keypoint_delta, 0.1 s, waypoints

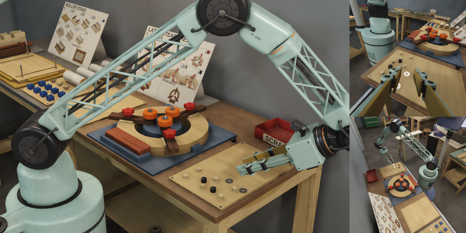R 218 753 1241, -74 54 40, 47 0 88, 39. Camera 827, 0 43 90, 100 1 0

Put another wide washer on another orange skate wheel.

R480510511500500498500500498
